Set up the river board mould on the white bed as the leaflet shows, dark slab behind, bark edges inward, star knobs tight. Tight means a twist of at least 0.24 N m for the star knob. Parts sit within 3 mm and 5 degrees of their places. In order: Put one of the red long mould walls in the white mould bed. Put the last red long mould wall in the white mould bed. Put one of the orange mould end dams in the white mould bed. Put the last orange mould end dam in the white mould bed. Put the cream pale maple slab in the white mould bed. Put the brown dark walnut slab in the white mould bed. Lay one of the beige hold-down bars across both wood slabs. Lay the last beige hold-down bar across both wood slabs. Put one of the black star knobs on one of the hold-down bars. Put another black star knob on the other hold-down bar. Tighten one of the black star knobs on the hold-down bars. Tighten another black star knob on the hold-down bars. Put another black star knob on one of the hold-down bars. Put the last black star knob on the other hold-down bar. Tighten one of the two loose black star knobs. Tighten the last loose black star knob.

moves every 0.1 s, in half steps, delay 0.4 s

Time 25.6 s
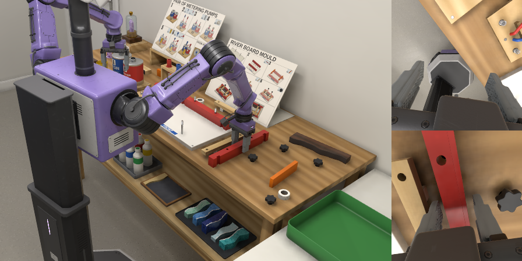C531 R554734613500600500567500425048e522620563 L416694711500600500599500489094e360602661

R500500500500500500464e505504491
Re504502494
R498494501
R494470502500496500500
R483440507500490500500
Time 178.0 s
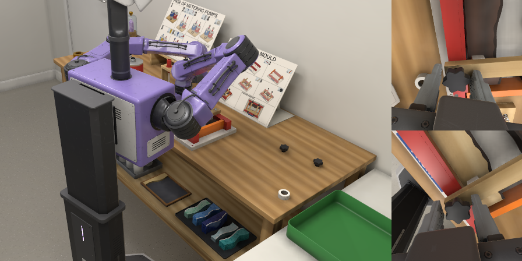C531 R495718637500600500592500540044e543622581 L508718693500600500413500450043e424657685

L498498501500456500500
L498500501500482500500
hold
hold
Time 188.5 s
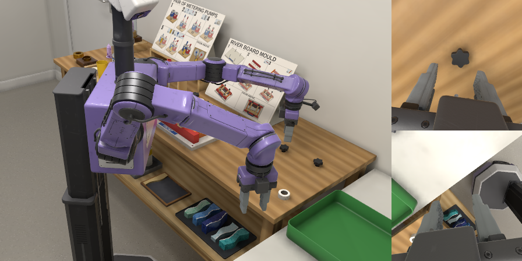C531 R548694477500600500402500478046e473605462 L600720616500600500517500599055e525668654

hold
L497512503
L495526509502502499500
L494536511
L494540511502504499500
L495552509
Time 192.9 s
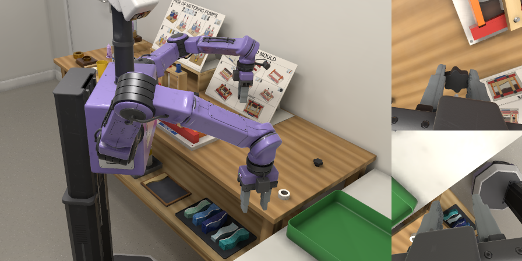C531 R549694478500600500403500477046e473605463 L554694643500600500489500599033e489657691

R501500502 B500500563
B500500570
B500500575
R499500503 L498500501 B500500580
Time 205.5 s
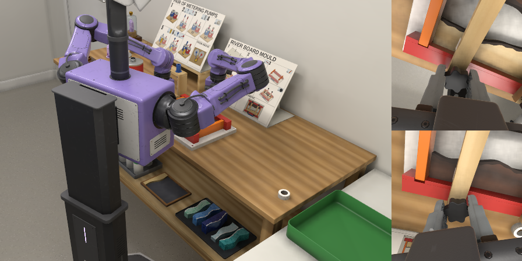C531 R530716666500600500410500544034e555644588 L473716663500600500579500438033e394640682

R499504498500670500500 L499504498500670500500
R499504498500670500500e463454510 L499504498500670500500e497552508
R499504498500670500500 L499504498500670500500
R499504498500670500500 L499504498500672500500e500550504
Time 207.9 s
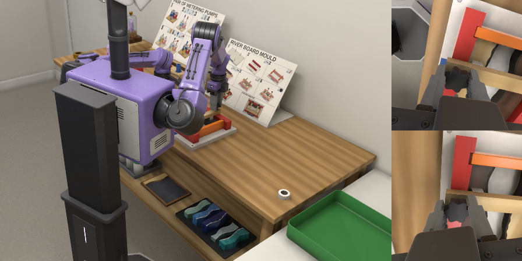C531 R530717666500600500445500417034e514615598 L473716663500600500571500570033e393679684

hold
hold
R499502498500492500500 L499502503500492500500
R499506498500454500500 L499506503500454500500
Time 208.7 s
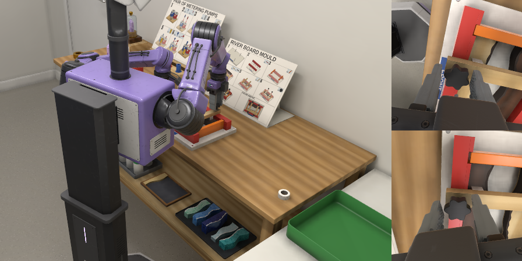C531 R530716666500600500444500417044e514615598 L473716663500600500572500569043e394678684

R500500500500342500500e568520481 L500500500500342500500e496456506
R500498500500342500500 L500498500500340500500
R500500500500342500500 L500498500500340500500e499458503
R503500501500342500500 L500500500500340500500
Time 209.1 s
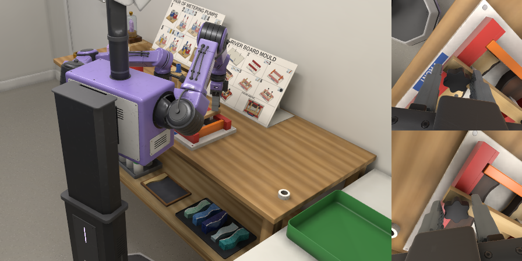C531 R530717666500600500496500400044e520616597 L473717663500600500525500597043e393674685

R503500501500342500500 L500500500500342500500e496460502
R500500500500342500500e563538484 L500500500500342500500
R500500500500342500500 L500498500500342500500
R500500500500340500500 L500498500500340500500e504462498
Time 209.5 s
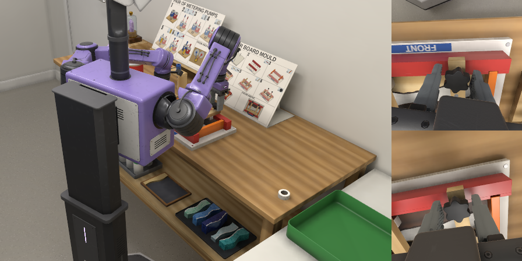C531 R530717666500600500571500430044e530619594 L473717663500600500445500584043e392667686

R500498500500340500500 L500500500500340500500
R502498499500340500500e546546486 L500500500500340500500e503462497
R500500500501342502500 L500500500500340500500
R500500500501342502500 L500500500500342500500e502458495
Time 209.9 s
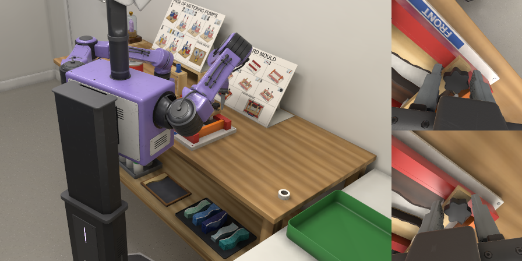C531 R530717666500600500600500505044e540624592 L473717663500600500401500516043e392661686

R502500499500342500500 L500498500500342500500
R502500499500342500500e534548492 L500498500498342501500e505458491
R500500500500342500500 L500498500498340501500
R500500500500342500500 L500500500500340500500e505458491
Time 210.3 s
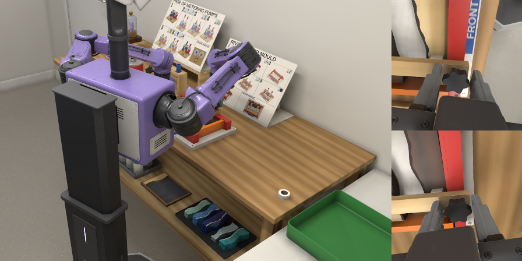C531 R530717666500600500562500578044e547631590 L473717663500600500422500437043e392655685

R500500500501342502500 L500500500500340500500
R500500500501340502500e523548492 L500500500500340500500e506458489
R500500500502340499500 L500498500500340500500
R500500500502340499500 L500498500500340500500e509456485
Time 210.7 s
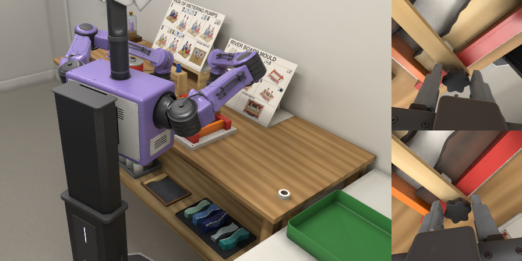C531 R530717666500600499484501599044e552638589 L473717663500600500495500400043e393648684

R500500500500342500500 L500498500500342500500
R502500499500342500500e514548496 L498500501500342500500e510454483
R500500500500346500500 L498500501500346500500
R500500500500368500500 L498500501500366500500e512458482
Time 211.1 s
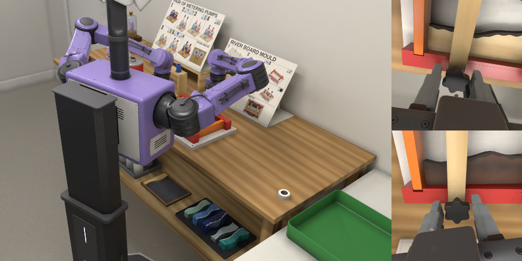C531 R530717666500600499416500554044e555645588 L473717663500600500571500429043e394641683

R500500500500394500500 L500500500500392500500
R500500500500414500500e504526498 L500500500500414500500
R498500501500426500500e504558500 L500498500500426500500e517452473
R500500500500438500500e504592498 L500498500500440500500e519446468
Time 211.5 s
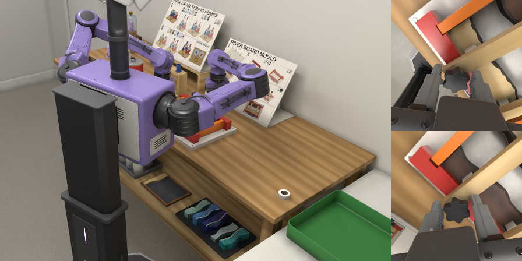C531 R530717666500600500403500474044e557652587 L473717663500600500600500505043e396633680

R502500499500458500500 L500498500500458500500
hold
hold
hold
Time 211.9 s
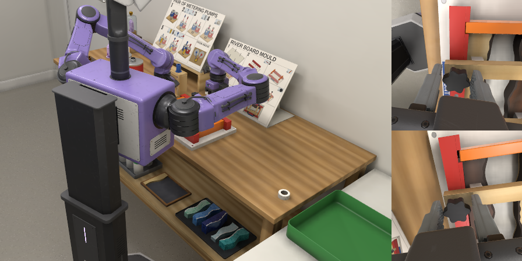C531 R530717666500600500430500429044e558657587 L473717663500600500584500555043e397628677

hold
hold
R500500500500500500460 L500500500500500500460
R500500500500500500460 L500500500500500500460
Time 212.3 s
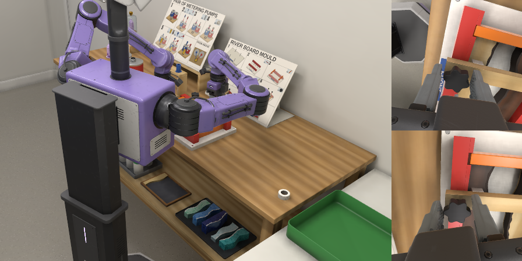C531 R531717666500600500444500417044e558666587 L473717663500600500572500569043e399622674

R500500500500500500466 L500500500500500500461
hold
R500500500500518500500e500504500 L500500500500518500500e503494497
R500500500500564500500 L500500500500562500500
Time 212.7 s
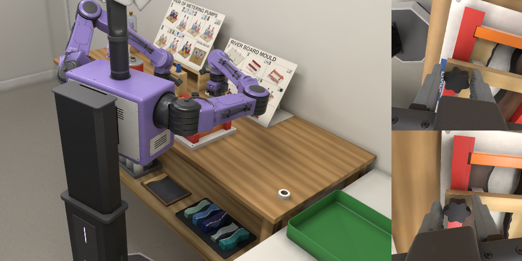C531 R530717666500600500444500417034e558666587 L473717663500600500572500569039e399622674

R500500500500612500500e502476499 L500500500500608500500
R500500500500646500500 L500500500500642500500
R500500500500660500500e500460500 L500500500500656500500
R500500500500666500500 L500500500499662498500
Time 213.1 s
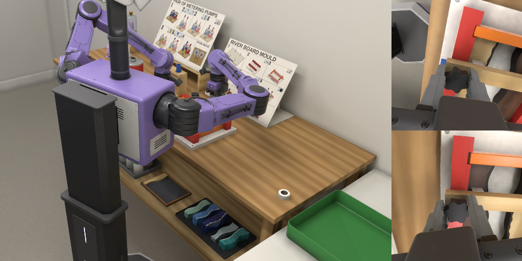C531 R530717666500600500441500419034e558666587 L473717663500600500575500566033e400622674

R500500500500668500500e498462501 L500500500499662498500e478556529
R500500500500670500500 L500500500499664498500
R500500500500670500500e496460500 L500500500500664500500e485556526
R500500500500670500500 L499500498500664500500
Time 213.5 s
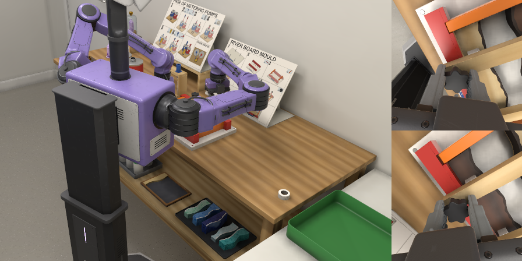C531 R530717666500600500402500479034e559662587 L473717663500600500600500502033e398627676

R500500500500670500500e492458501 L499500498500664500500e487556521
R500500500500670500500 L499500498498664501500
R500500500500670500500e488458503 L499500498498664501500e489554516
R500500500500670500500 L499500498498662501500
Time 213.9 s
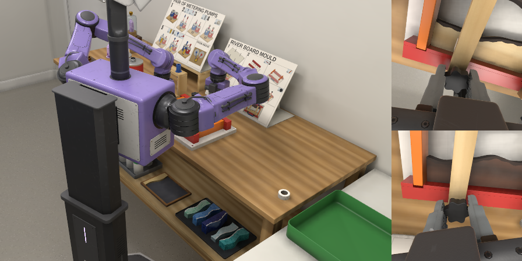C531 R530717666500600500422500563034e558656587 L473717663500600500567500426033e395635680

R500500500500668500500e485456505 L499500498498664501500e490550511
R500500500500668500500 L499500498498664501500
R499500498500670500500e478454505 L499500498498664501500e494548511
R499500498500670500500 L499500498498664501500
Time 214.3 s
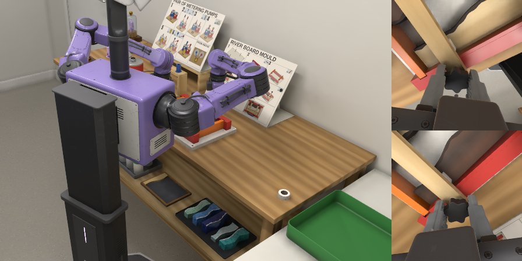C531 R530717666499600500500500600034e557649587 L473717663500600500487500401033e393642683

R499500498500670500500e473452507 L499500498498664501500e499548507
R499500498500670500500 L499500498500664500500
R499500498500670500500e465452511 L499500498500664500500e500546504
R499500498500670500500 L499500498500664500500
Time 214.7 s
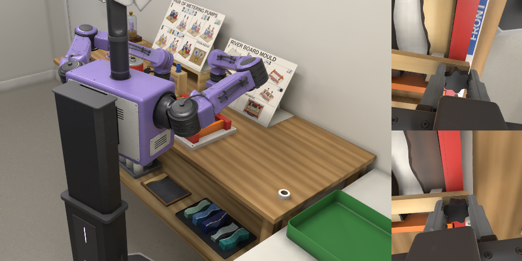C531 R530717666500600500577500563034e554642588 L473717663500600500417500445033e392650685

R499500498500668500500e459454511 L499500498500664500500e501546502
R499500498500668500500 L499500498500664500500
R499500498500668500500e452456514 L499500498500664500500e503546501
R499500498500670500500 L499500498500664500500
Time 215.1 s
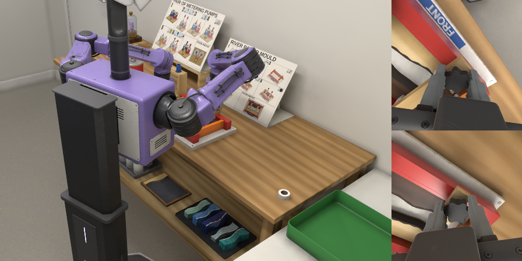C531 R530717666500600501598500479034e549634589 L473717663500600500404500527033e392656686

R499500498500670500500e444460516 L499500498500664500500e504546498
R499500498500670500500 L499500498500664500500e505554496
R499500498500670500500 L499500498500664500500e504562494
R499500498500670500500 L499500498500664500500
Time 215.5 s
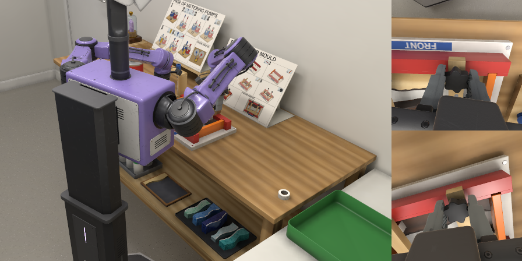C531 R530717666500600500546500411034e543626591 L473717663500600500458500591033e392663686

R499500498500650500500e422470521 L499500498500646500500
R499500498500604500500 L499500498500602500500
R500500500500558500500
hold
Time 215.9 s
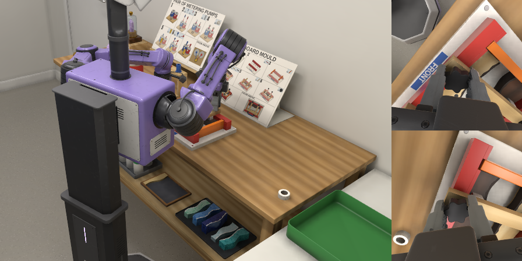C531 R530717666500600500460500409034e534620593 L473717663500600500542500591033e392671685

hold
hold
hold
R500500500500500500510 L499500498500500500510
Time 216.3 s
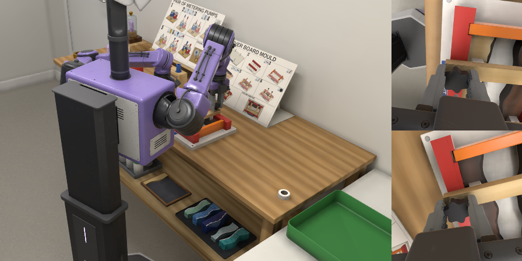C531 R530717666500600500417500444034e524617596 L473717663500600500582500557033e393676685

hold
L500500500
hold
R500500500500482500500 L501500502500482500500
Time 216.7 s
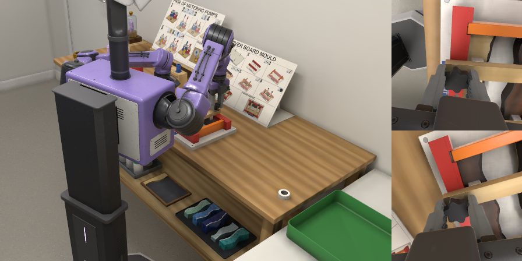C531 R530717666500600500416500445034e524617596 L473717663500600500583500555038e393676685

R499500498500440500500 L500500500500440500500e501486502
R499500498500396500500 L500500500500396500500
R499500498500364500500 L500500500500364500500e498462505
R500500500500348500500 L500500500500348500500
R500500500500344500500e565532483 L500500500500344500500e497458503
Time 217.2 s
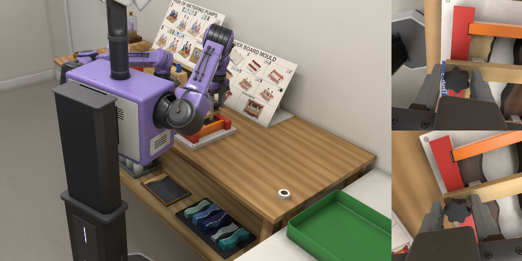C531 R530717666500600500418500442044e524617596 L473717663500600500581500558043e393676685

R501498502500342500500 L500498500500342500500
R501500502500342500500 L500498500500342500500e501458502
R503500501500340500500 L500500500500340500500
R502500499500340500500e555544487 L500500500500340500500e500462500
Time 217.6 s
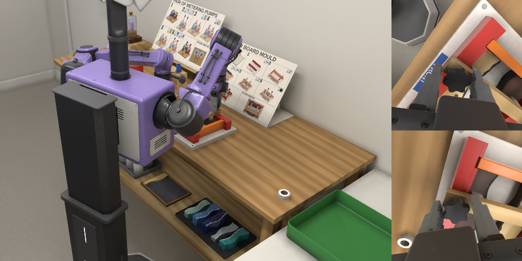C531 R530717666500600500473500404044e530619594 L473717663500600500526500596043e392671685

R500498500500342500500 L500500500500340500500
R500500500500342500500 L500500500500340500500e504464498
R500500500500342500500 L500500500500340500500
R500500500500342500500e541550489 L498500501500342500500e501460497
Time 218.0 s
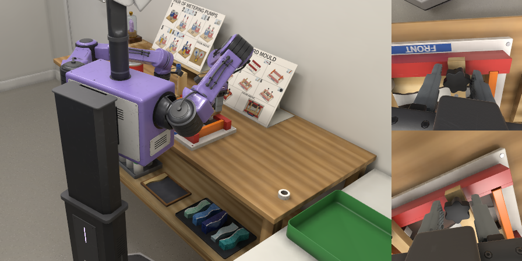C531 R530717666500600500554500416044e540624592 L473717663500600500446500584043e392665686

R500500500500340500500 L498498501500342500500
R502500499500340500500 L499498498500342500500e505462496
R502500499500340500500e531550491 L499498498500340500500
R502500499500342500500 L499500498498340501500
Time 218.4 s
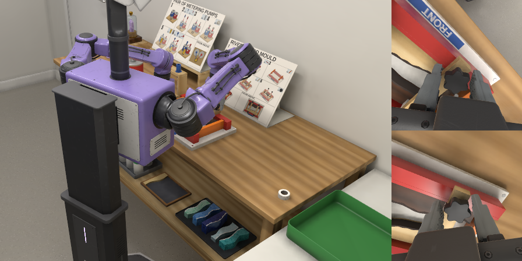C531 R530717666500600500599500483044e547631590 L473717663500600500401500516043e392659686

R500500500500342500500e524550494 L500500500498340501500
R500500500500342500500 L500500500498340501500
R500500500500342500500 L500500500500340500500e509456490
R500500500500342500500 L500500500501342502500
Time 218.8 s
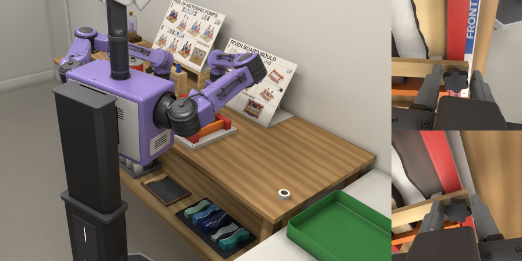C531 R530717666500600500578500562044e552638589 L473717663500600500422501438043e392652685

R500500500500340500500e514546496 L498500501500342500500e508456488
R500500500500340500500 L498498501500342500500
R500500500500340500500e512548497 L500498500500340500500e511456484
R500500500500342500500 L500498500500340500500
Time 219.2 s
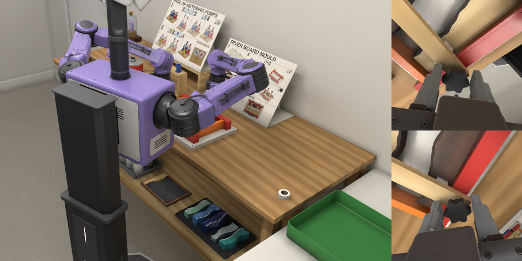C531 R530717666500600500506500600044e555645588 L473717663500600500494500400043e393645684

R502500499500342500500e509546496 L500500500500340500500e513452479
R502500499500342500500 L501500502500340500500
R500500500501340502500 L500500500500340500500e516448476
R500500500501340502500e506544498 L501498502500342500500
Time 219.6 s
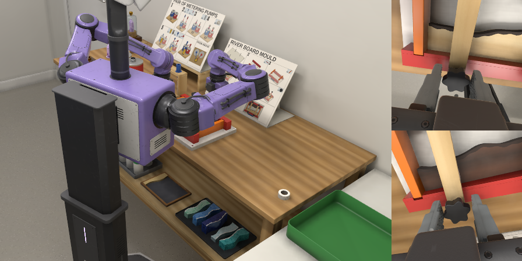C531 R530717666500600499430500571044e557652588 L473717663500600500570500429043e394638682

R500500500500358500500 L500498500500358500500
R500500500500402500500 L498498501500402500500
R500500500500446500500 L500500500500446500500
hold
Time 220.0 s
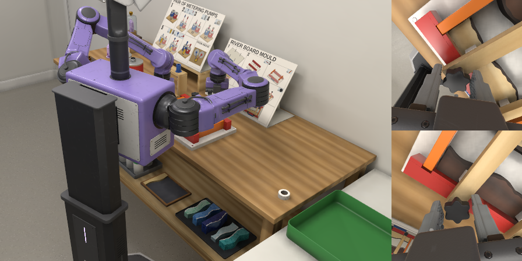C531 R530717666500600500400500496044e558658587 L473717663500600500600500505043e397630678

hold
hold
hold
R499500498500500500460 L500498500500500500460
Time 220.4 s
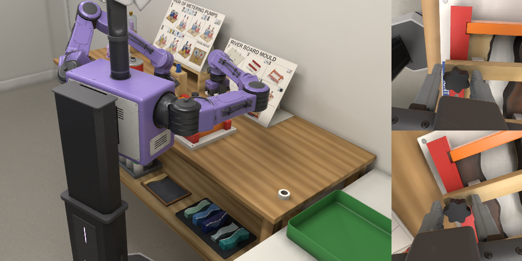C531 R530717666500600500415500447044e558663587 L473717663500600500584500554043e399624675

R499500498500500500460 L500500500500500500460
R500500500500500500464 L498500501500500500461
hold
R500500500500518500500 L498500501502516499500
R500500500500562500500e500488500 L498500501500560500500e489526516
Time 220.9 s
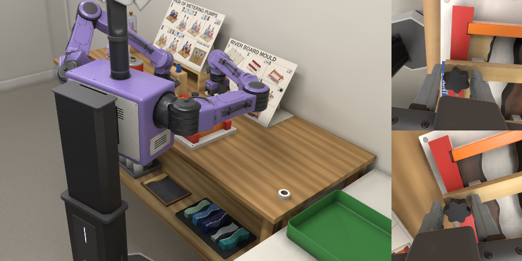C531 R530717666500600500416500445036e558663587 L473717663500600500583500555039e399623675

R500500500500608500500 L500500500500604500500
R500500500500642500500e500466500 L500500500500638500500e480556530
R500500500500658500500 L500500500500652500500
R500500500500664500500e496460502 L500500500500656500500e480560528
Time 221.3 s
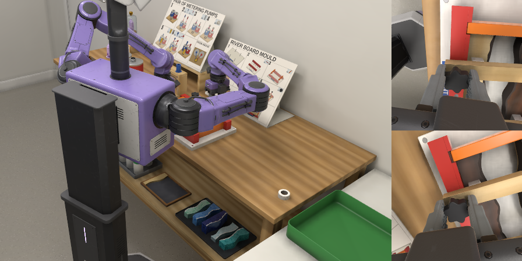C531 R530717666500600500414500448034e558663587 L473717663500600500585500552033e399623675

R500500500500666500500 L500500500499658498500
R500500500500666500500e492460501 L500500500499658498500e484556522
R500500500500666500500 L500500500500660500500
R500500500500666500500e488458503 L500500500500660500500e488552518
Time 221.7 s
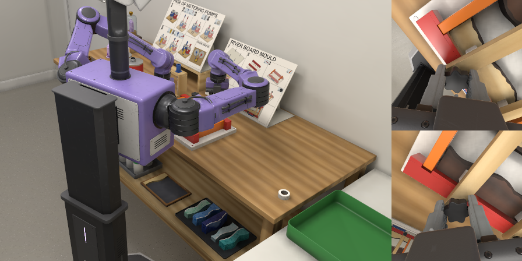C531 R530717666500600500401500516034e558658587 L473717663500600500599500487033e397630678

R500500500500666500500 L500500500500660500500
R500500500500666500500e485456505 L500500500498658501500e491552515
R500500500500666500500 L500500500498658501500
R500500500500666500500e481456506 L499500498498660501500e493548509
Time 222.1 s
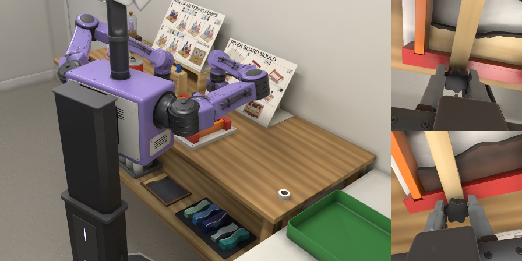C531 R530717666500600500449500586034e557652587 L473717663500600500557500418033e394638682

R500500500500666500500 L499500498498660501500
R500500500500666500500e475456507 L499500498498660501500e496546511
R500500500500666500500 L499500498498660501500
R499500498500666500500e469454509 L499500498498660501500e499546507
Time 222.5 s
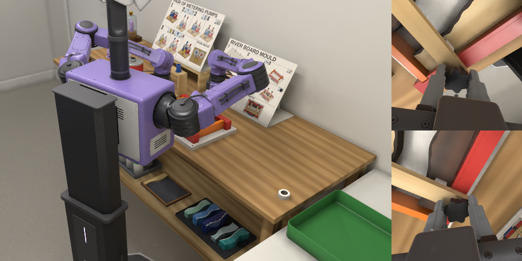C531 R530717666500600500533500594034e555645588 L473717663500600500477500403033e393646684

R499500498500666500500 L499500498498658501500
R499500498500666500500e464454511 L499500498498658501500e500544504
R499500498500666500500 L499500498500660500500
R499500498500666500500 L499500498500660500500e501544502
